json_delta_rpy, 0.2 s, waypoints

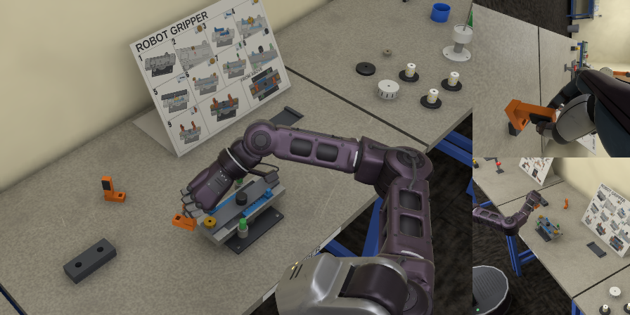R 521 -186 170, 63 23 -74, -34 94 0, 6, tips 13 26 104, 13 51 105, 6 38 53, -9 35 47, -18 35 43. Base. Camera -63 313 1046, 49 -53 -70, -73 -68 0

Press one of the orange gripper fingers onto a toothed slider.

{"arm": {"position": {"x": -0.5, "y": -39.4, "z": -0.5}, "rotation": {"roll": 0.1, "pitch": 0.0, "yaw": -9.5}, "grip": 0.00, "thumb": {"thumb_x": 0.8, "thumb_y": 11.6, "thumb_z": -3.8}, "index": {"index_x": 1.4, "index_y": -10.8, "index_z": -3.7}, "middle": {"middle_x": 0.0, "middle_y": 0.0, "middle_z": -0.1}, "ring": {"ring_x": -0.2, "ring_y": 0.2, "ring_z": -0.3}, "little": {"little_x": 0.3, "little_y": 0.0, "little_z": -0.1}}, "base": {"forward": 0.0, "left": 0.1, "turn_left": 0.0}}
